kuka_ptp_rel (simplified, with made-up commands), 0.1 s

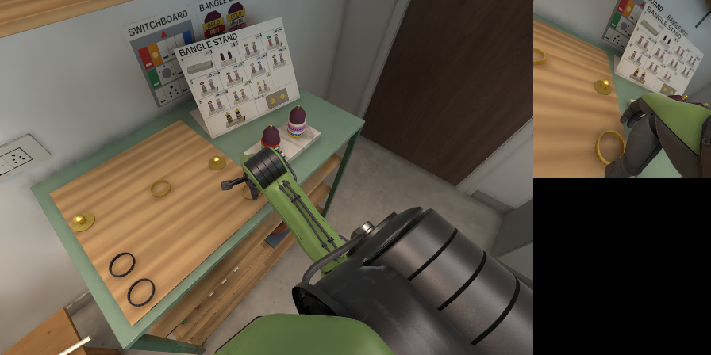R joints 3 16 126 -95 27, 462 -251 55, 1 0 -100, 92 -39 1, 71, tips 15 3 124, 21 90 126, 4 90 125, -12 90 122. Torso joints 659. Base. Head -37 53. Camera 110 -44 626, 48 -36 -80, -60 -80 0

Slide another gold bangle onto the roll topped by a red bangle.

PTP_REL {A1 -0.58, A2 -0.09, A3 -0.84, A4 1.44, A5 -0.06}
GRIP(66.5)
SET_thumb({thumb_x 0.0, thumb_y 1.5, thumb_z 0.0})
SET_middle({middle_x 0.0, middle_y -1.7, middle_z 0.0})
